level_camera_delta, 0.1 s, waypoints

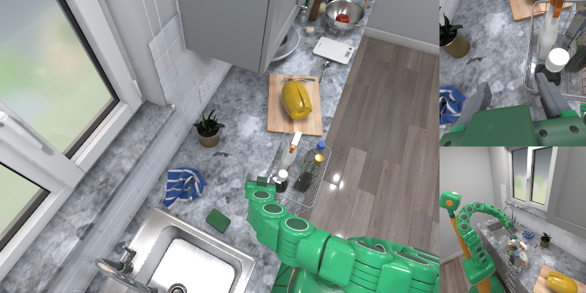R 127 917 375, 12 69 71, 99 1 -17, 72. Camera 1169, -2 87 49, 100 2 0

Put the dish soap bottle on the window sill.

R516504493510516497500
